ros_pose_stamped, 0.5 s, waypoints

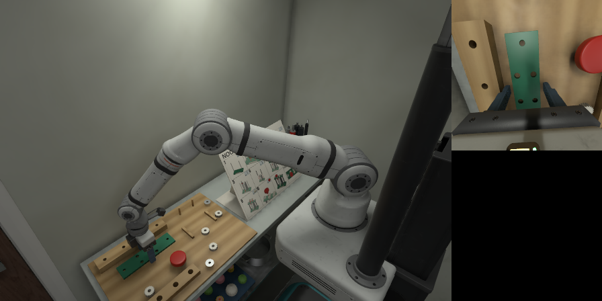R 524 452 24, 0 0 -100, -100 0 0, 68. Base. Camera -122 649 810, 62 -59 -53, -71 -71 -4
pose: {position: {x: 0.5238, y: 0.4523, z: 0.0245}, orientation: {x: 0.709, y: -0.706, z: 0.002, w: 0.001}}
gripper: {position: 0.0684}
base: {forward: 0.0000, left: 0.0000, turn_left: 0.000}

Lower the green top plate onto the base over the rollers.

pose: {position: {x: 0.5241, y: 0.4525, z: 0.0248}, orientation: {x: 0.709, y: -0.706, z: 0.002, w: 0.000}}
gripper: {position: 0.0169}
